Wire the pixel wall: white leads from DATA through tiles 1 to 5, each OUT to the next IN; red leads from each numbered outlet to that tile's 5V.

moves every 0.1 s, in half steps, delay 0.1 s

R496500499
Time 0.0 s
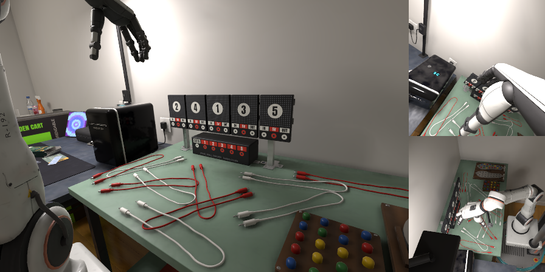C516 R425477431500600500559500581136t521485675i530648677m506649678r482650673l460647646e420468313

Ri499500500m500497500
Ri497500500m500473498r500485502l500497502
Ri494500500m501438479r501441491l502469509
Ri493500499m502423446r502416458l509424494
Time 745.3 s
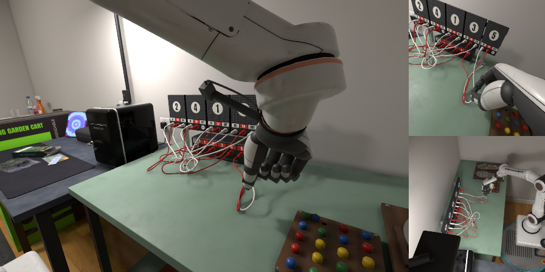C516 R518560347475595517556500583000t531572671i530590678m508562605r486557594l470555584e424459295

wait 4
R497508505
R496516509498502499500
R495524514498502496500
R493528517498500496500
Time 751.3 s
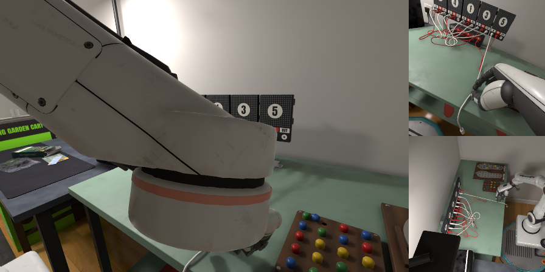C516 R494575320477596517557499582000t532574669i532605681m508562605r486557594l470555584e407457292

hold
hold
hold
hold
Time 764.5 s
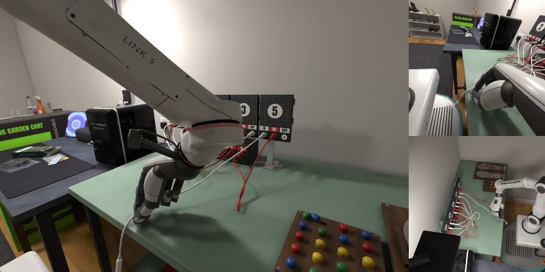C516 R457575343462591481458501591000t532573670i529589677m508562605r486557594l470555584e420458298

Ri504495501
Ri502497501
Ri499501501
R490510500i496504500
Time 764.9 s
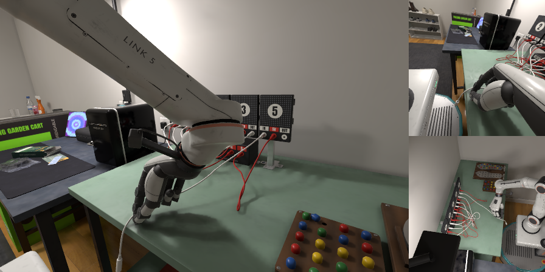C516 R457576344462591482458501591000t533570671i533586679m508562605r486557594l470555584e420458298

R485512507i496507499
R477512515498502499500i496509499
R468512524i496510500
R463512528i497512502
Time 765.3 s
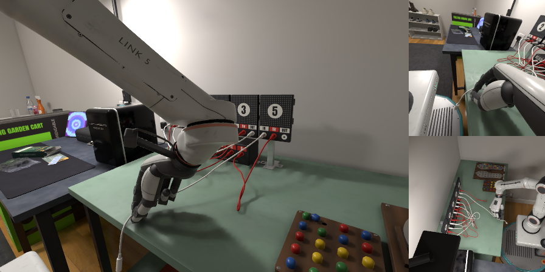C516 R454576345462590481459501591000t532572670i528588676m508562605r486557594l470555584e419458297

R460512528501502498500i499511503
R459514530i503506503
R457516529i505502503
R459516527i504498502
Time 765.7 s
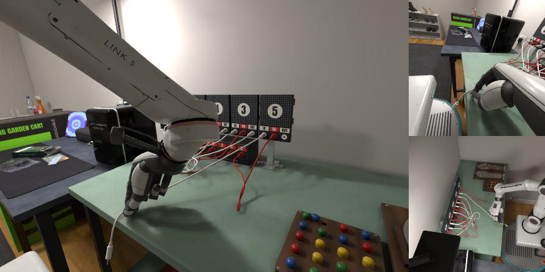C516 R447576352462591482459501591000t532572670i528588676m508562605r486557594l470555584e415457296

R460514525i504497501
R460514525i502501502
R461514524500502500500i501505502
R461514524i497510503
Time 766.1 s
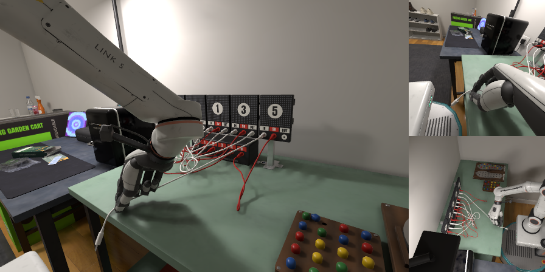C516 R441576356462591482459501591000t534569671i532584677m508562605r486557594l470555584e412457296

R463514525i496515503
R461514526i496519504
R461516526i495520503
R464516526i497520503
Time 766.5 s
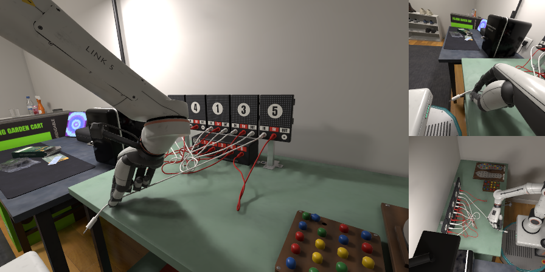C516 R433576362462591483459500591000t532570671i528586677m508562605r486557594l470555584e410457295

R466518527i500520504
R470518528497504500500i505518504
R475518529i506517504
R477518528498504499500i506516503
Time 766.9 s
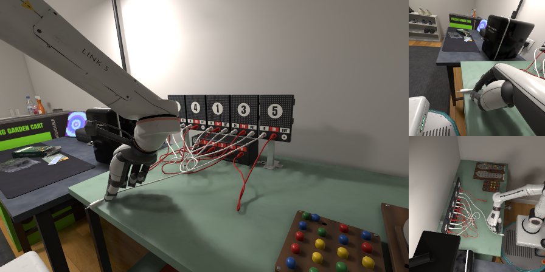C516 R428576368461591483460500592000t532572670i529590678m508562605r486557594l470555584e409457294

R480516528i506513503
R480514528498504499500i503511503
R482514529498504499500i498508503
R485514528498504499500i495505502
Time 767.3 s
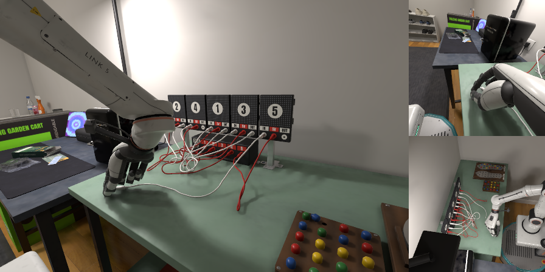C516 R425576374461591483461500592000t532573670i534592678m508562605r486557594l470555584e410457296

R489514532498506499500i496504502
R494516533500508497500i495506501
R496516534i495508501
R497516535500508497500i495512501
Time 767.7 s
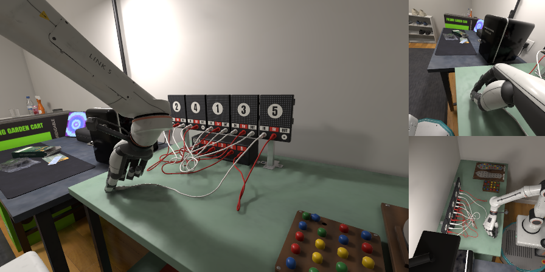C516 R423576380460590484463500593000t531571671i529587678m508562605r486557594l470555584e412457298

R497516535i497515502
R498516530498506499500i500517503
R498516523498506499500i503517503
R497516515i506514503
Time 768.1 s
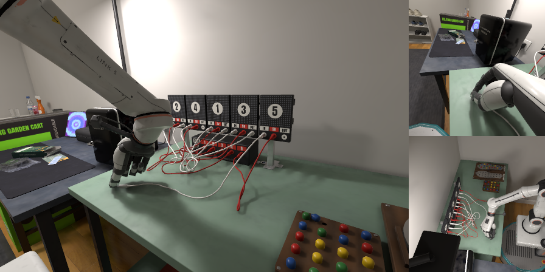C516 R423576385460590486466500594000t531572670i527589677m508562605r486557594l470555584e413458301

R497516508i506510503
R495514504i505504502
Ri501499502
R494512498497502498500i497496501
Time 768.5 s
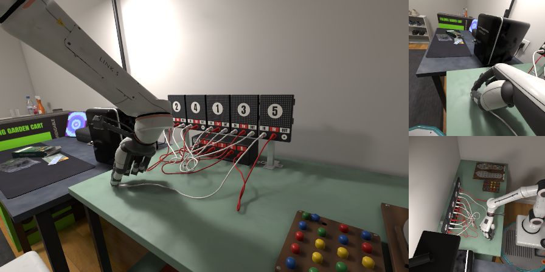C516 R423576388459590486467499594000t532574670i534592678m508562605r486557594l470555584e414458302

Ri495495500
Ri495494499
R497512498t495469503i490516492
R500506497t492460496i492512480
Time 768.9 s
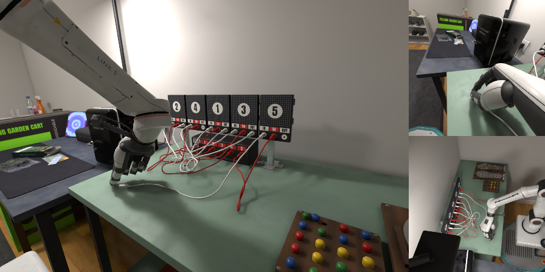C516 R422576388459590487468499595000t532573670i531590679m508562605r486557594l470555584e414458302

R504494498t492464485i494510479
R509480501498504499500t495482483i499499486
R519480501498508503500t498494489i501492496
R533488499497512508500t500504496i501490499
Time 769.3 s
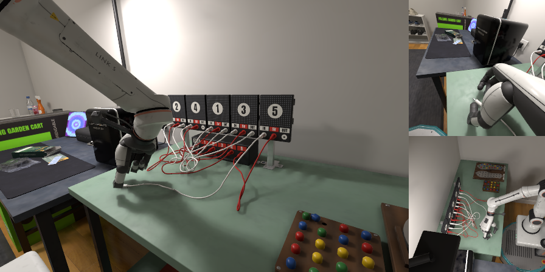C516 R424573387459590486469501595026t524534656i523599657m508562605r486557594l470555584e413458300

R543494499497514510500t501511499i502488500
R547498499497516510500t501514500i501494500
R543500499496516509500i501495500
R532500501498512506500i500496499
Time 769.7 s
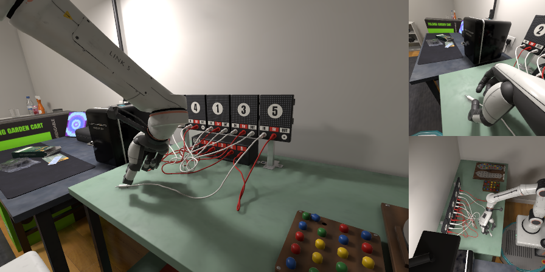C516 R432571387452587489479500598011t524543654i525588657m508562605r486557594l470555584e416458302

R517502500498506503500t500497498i501493497m500500499r500500498l500500499
R506504499t500495500i500498500m500500501r500499500l500500501
Rt500501500m500500501
Rt501507498i501495498m500500499r500500499l500500499
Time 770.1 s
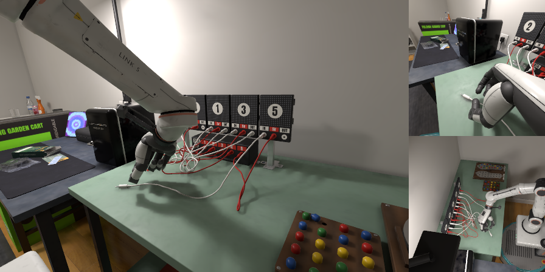C516 R437571387448585491485501599007t524544654i526584656m508561605r486557594l470555584e418458303

Rt500503500i499500500m500501500r500501500l501500500
Rt500504499i500496499m500501499r500500499l500500499
Rt499499502i499503502m500500501r500500501l500500501
R490506500500506500500m500500501
R480512500502510501500t500499501
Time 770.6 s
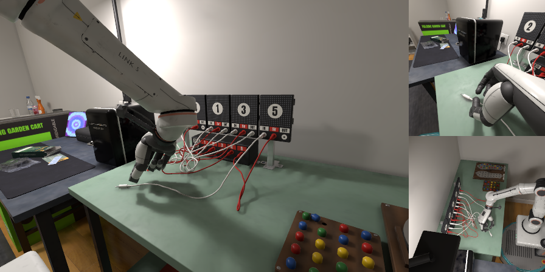C516 R437571387448585491484501599001t525550654i526583656m509562604r486557593l470555584e418458303

R468520499502516501500
R463526500502520501500
R467528498503516500500
R477528501501510498500
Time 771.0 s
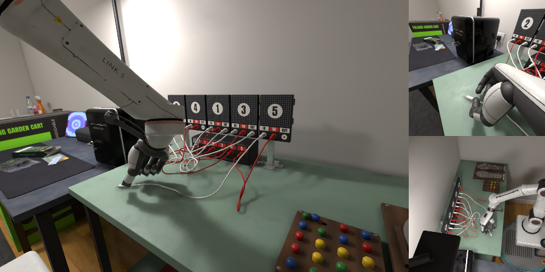C516 R431574387447585497495501600003t524549655i525585657m509562605r486557594l469555585e414458300

R487528501500506500500
R493526500
R497520500
R497514500
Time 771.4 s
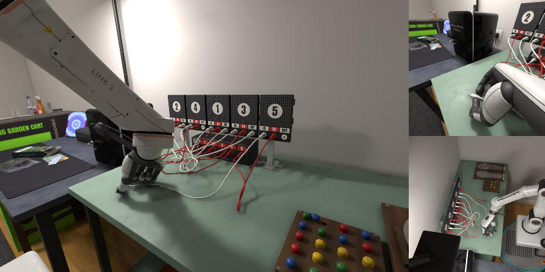C516 R428580387447585500500500600003t524549655i525585657m509562605r486557594l469555585e414458300

R497512500
hold
Rt498500501
hold
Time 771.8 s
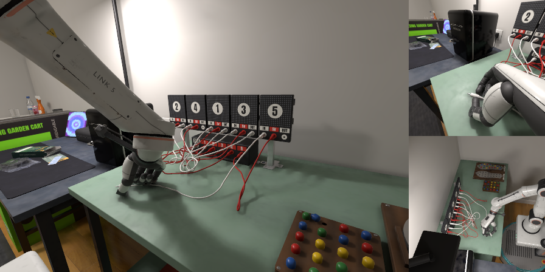C516 R428581387447585500500500600003t526549654i526584656m509562605r486557594l469555585e415458301

Rt498502501i500499501
Rt498504501i500496501
hold
Rt498504500i500495500
Rt498499500i500495500
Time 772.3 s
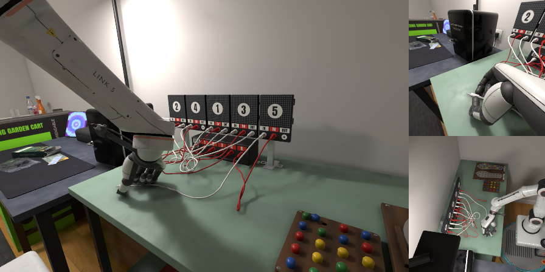C516 R428580387447585500500500600000t526551655i526581657m509562605r486557594l469555585e414458300

Rt498500499i500498499
Rt499504498i501496498m500500497r500500497l501501497
Rt499508497i501494496m500500495r500500496l501501496
Ri501493497r500500496
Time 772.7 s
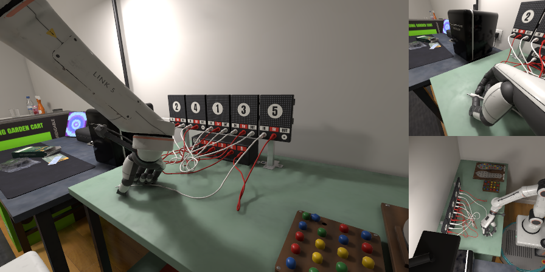C516 R428581388447585500500500600000t526551653i526579656m509562604r486557592l470556583e414458301

Rm500500495r500500496l501501496
Rt499507498m500500496r500500496
Rm500500496r500500496l501501497
Rm500500496r499501496l500501497
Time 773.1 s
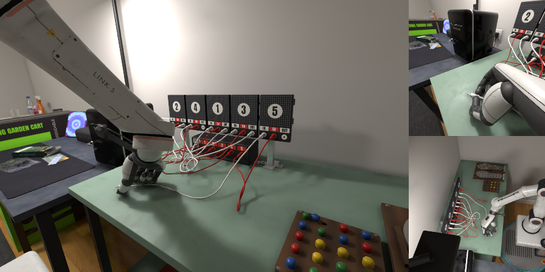C516 R428581387447585500500500600000t526552653i526578655m509562597r486557587l470557579e415458300

Rm500500496r499501496l500501497
R497506500m500500496r500501496l500501497
R497502500m500500496r500501496l500501497
R497494500
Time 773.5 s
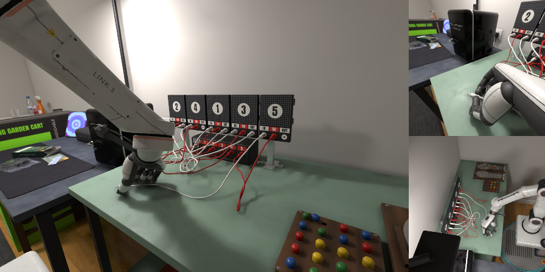C516 R428581387447585500500500600000t526552654i526578656m509562593r486558583l470558575e414458300

R499482502t500508497i502493497m500502498r499502498l500501498
R504466501t500505498i501495498m500502498
R510452503t500503499i500497499r499502499
R517442504502504497500m500501500
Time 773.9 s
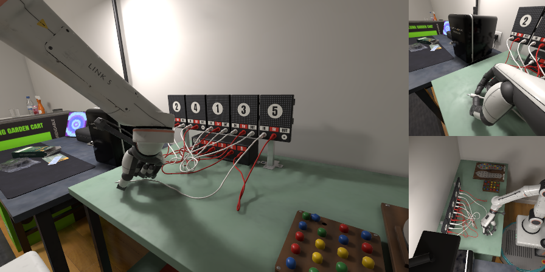C516 R429576387447585500500500600000t525552654i527578656m509563590r486559580l469560573e412457298

R520438510506512495500t501505498i501496498
R524438517511524491500t501504498i501497498m500500501
R527442524515534486500t501505498i501496498r500501500
R531444529518542486500i501495498
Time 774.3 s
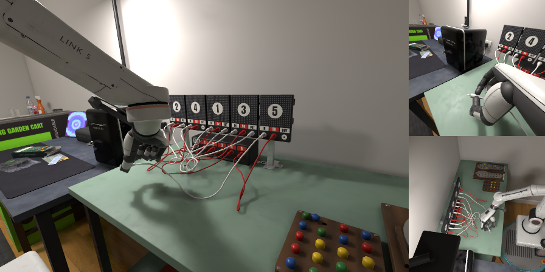C516 R435562391452587512513493599000t525552654i526578656m509564590r485560580l469560572e404457289

R533446533520548485500t501506497i501494497m500500499
R534450534521550488500t501507497
R536450536521550491500t501508496i501493496
R538454537519550494500r500501499
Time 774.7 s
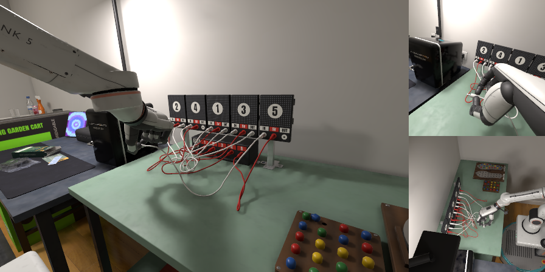C516 R444549399470587539545477586000t525553654i527578656m509564589r486561580l469560572e392460274

R539458538517552497500i501492496
R538462537513552499500
R536468536510550503500
R534474534507550507500
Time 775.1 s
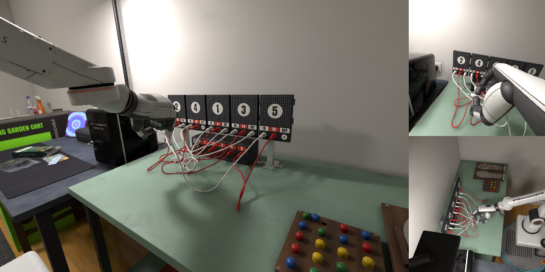C516 R454540408489582556573468561000t525553654i526578656m509564589r486561579l469560572e392462266

R534478532504550508500
R531484529500552510500
R528492530498552513500
R525500527495552514500
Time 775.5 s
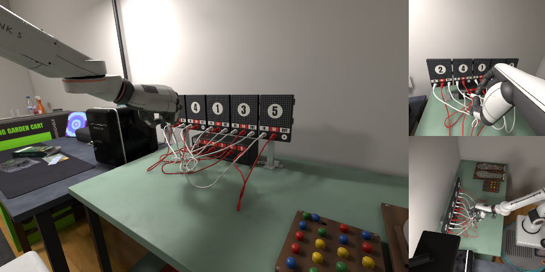C516 R462535414503580560590472533000t525553654i526578656m509564589r486561579l469560572e400460270

R523506524494552515500
R519512521493554517500
R518516520490552517500
R514518518490552517500
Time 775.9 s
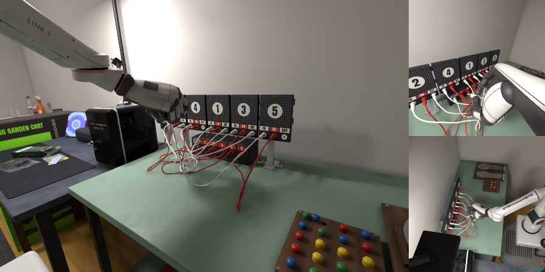C516 R469535419517583553599486491000t525553654i526578656m509564589r486561579l469560572e406457286

R513520517492552519500
R511526513492552519500
R511530513492548519500
R514534522493538517500
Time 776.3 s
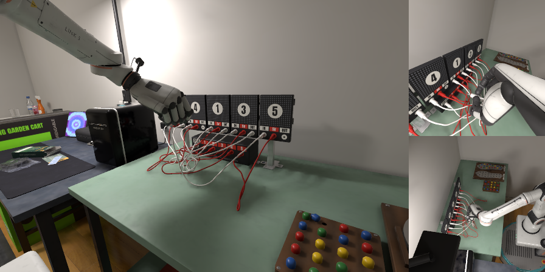C516 R472539421523589540589498455000t525553654i526578656m509564589r486561579l469560572e409458306

R522536535493528513500
R531538547495516507500t502509496
R538536557
R540530558
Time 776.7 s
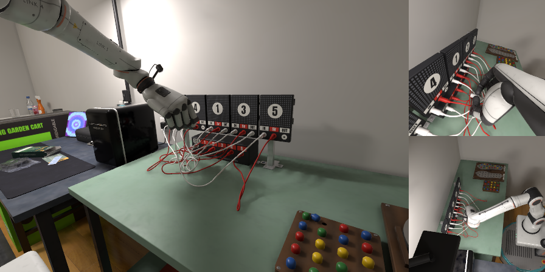C516 R477545427522592533580502440000t525553654i526578656m509564589r486561579l469560572e413463325

R536526553
R526518539
R517512524
R506504512t500507497i501493497
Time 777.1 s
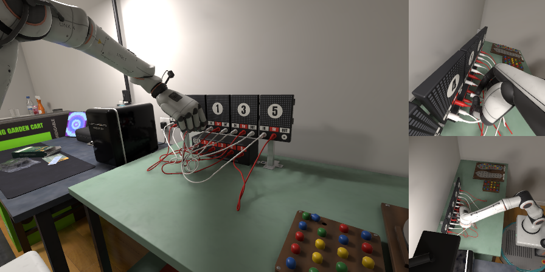C516 R486551438522592532579502439000t526553654i526578656m509564589r486561579l469560572e417470337

Rt500504498i501496498
Rm500500501
R497502500t500504499r500499501l501499501
Rm500500502
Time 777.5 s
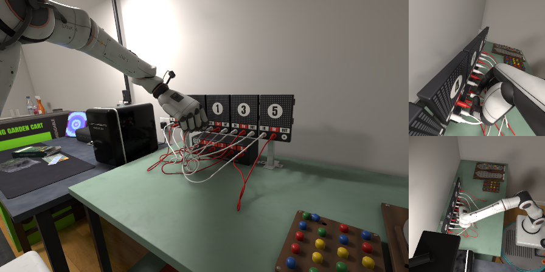C516 R486551439522592533580502440000t525553654i526578656m509564589r486561579l469560572e418470338

hold
R499500504
R501498508499500502500
R501496508
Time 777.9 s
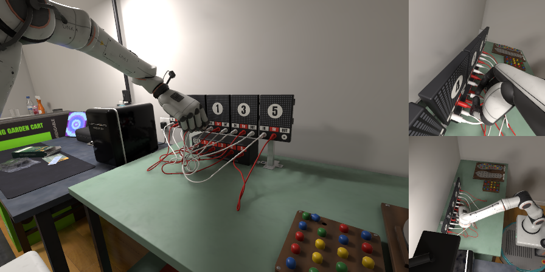C516 R487551440522592533580502440000t525553655i526578657m509564591r486560581l469559573e418470338

R501496508
hold
hold
hold
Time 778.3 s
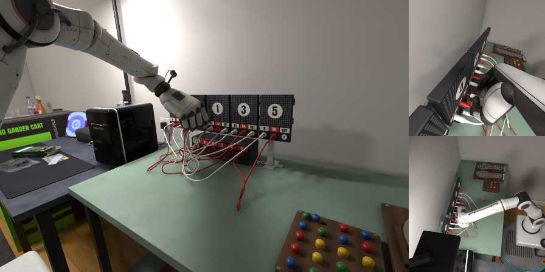C516 R487550441521592532580503440000t525553655i526578657m509564591r486560581l469559573e418471340

hold
R499500502
R500502503501502498500
R500502503502504497500
R499500504
R499498504
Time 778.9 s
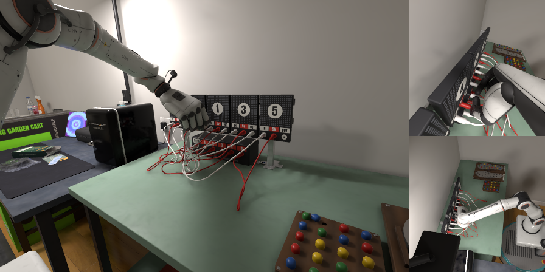C516 R488550441523592533579502439000t525553655i526578657m509564591r486560581l469559573e418472340

R498498503
hold
R499500502
hold
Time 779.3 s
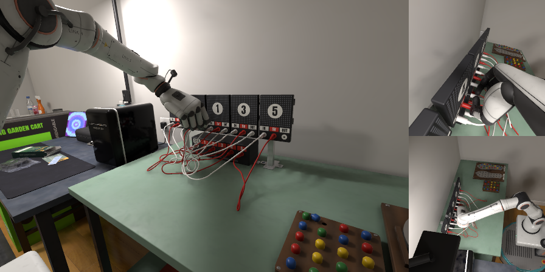C516 R488550442523591533579502438000t525553655i526578657m509564591r486560581l469559573e418472341

R500504500
hold
R499502502
hold
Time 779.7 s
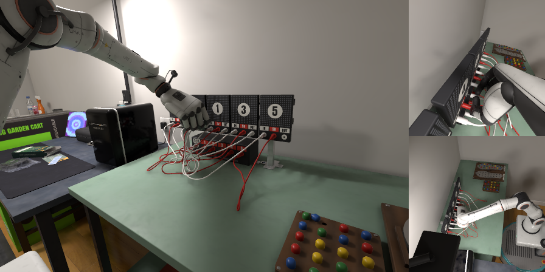C516 R488550442523591533579502438000t525553655i526578657m509564591r486560581l469559573e418472341

R497500500
hold
hold
Rt500505498r500500501l500500501
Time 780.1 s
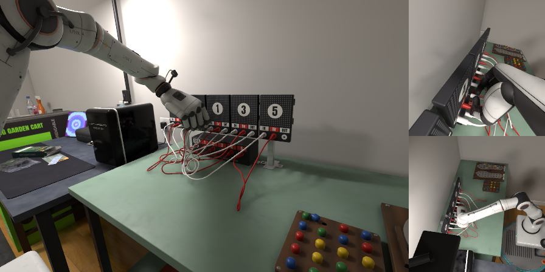C516 R488550442523591533579502438000t525553655i526578657m509564591r486560581l469559573e419472341

R499500502r499501500
Rm500500499r499501499l500500499
R499500504i501495498
R499500504l501501499
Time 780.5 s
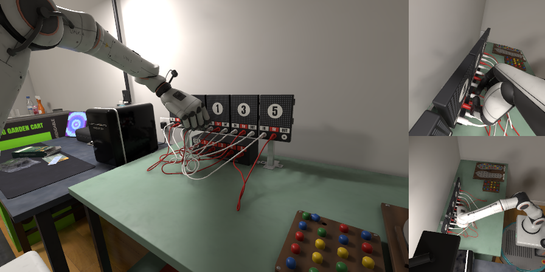C516 R489550442523592533579502438000t524553655i526579657m509564590r485561580l469559573e419472341

R499500504t501505497i501494497m500500499
R499500504t502506497i501493497
R499500504t502507497i501492496r500500499
Rt502508496i501491495
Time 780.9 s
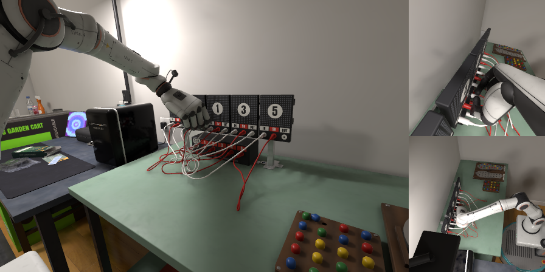C516 R489550443523592533579502438000t524553654i526579657m509564589r485561580l469560573e419473342

R502500504t502509496i502490495
Rt502510495i502489494
hold
hold
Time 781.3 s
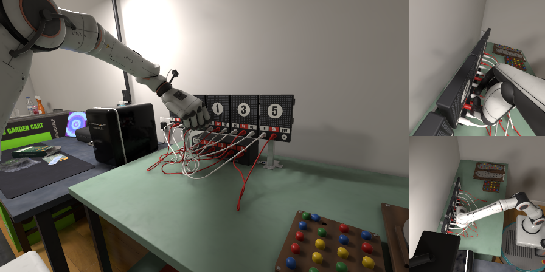C516 R489550443523592533579502438000t523553654i526579657m509564589r485561580l469560572e419473342

R498500503
hold
hold
R498500506
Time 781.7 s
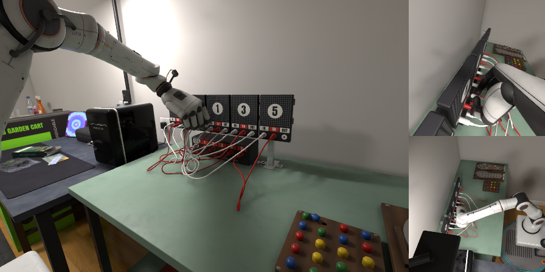C516 R489550443523592533579502438000t523553654i526579657m509564589r485561580l469560572e419473342

hold
hold
R501498506
hold
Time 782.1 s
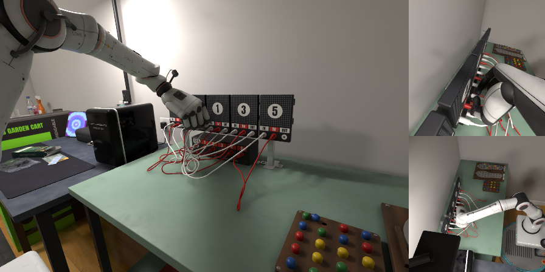C516 R489550443523592533578502438000t523553654i526579657m509564589r485561580l469560572e419473342

R499500504
hold
hold
hold
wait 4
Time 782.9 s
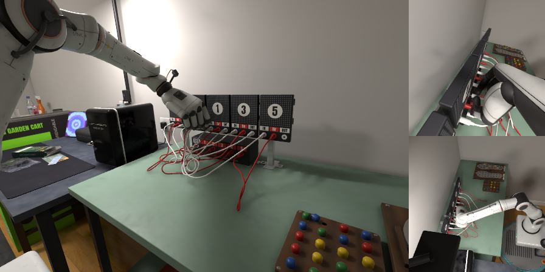C516 R489550444523592533579502438000t524553654i526579657m509564589r485561580l469560572e419473342

hold
Rt504515493i504484490
R499502504t504518491i504481488
R499502504t504518491i501480487
Rt505518491
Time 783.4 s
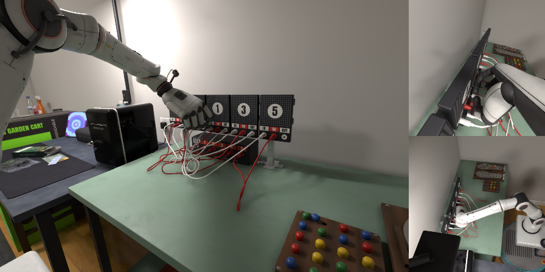C516 R490550444524591533578502438000t523554655i532578657m509564589r485561580l469560572e419473342

R497502505t506519490
hold
R499502504
Ri504482489
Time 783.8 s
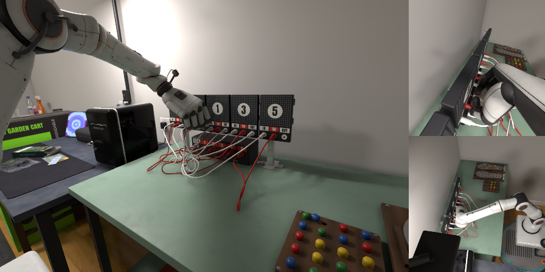C516 R489550444523591533579502438000t524552656i527578657m509564589r485561580l469560572e419474343

hold
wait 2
R499500502t505519489i504483490
R500498500t504516491i503486492
R502498501t504515492i503488493
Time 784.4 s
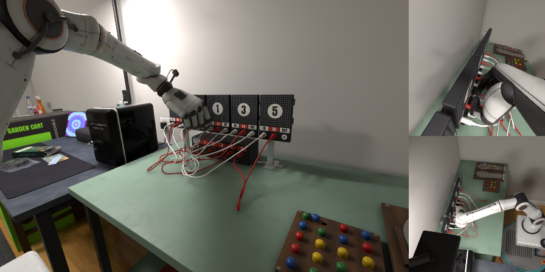C516 R489549444523591533579502438000t524552656i526578656m509564589r485561580l469560572e419474343

R502496501t503513493i502489494
R502496504i502490494
Rt503511494i501490495
R502500504i502491495
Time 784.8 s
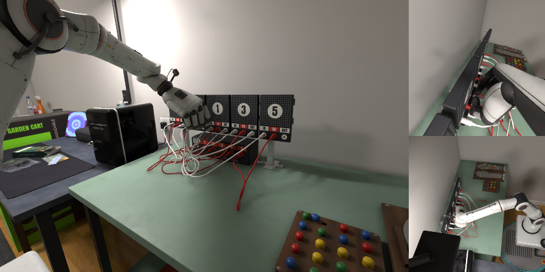C516 R490549445523592533579502438000t524552656i526578657m509564589r485561580l469560572e419474343

R502500504
Rt502510494
Rt502510495
Ri501491496
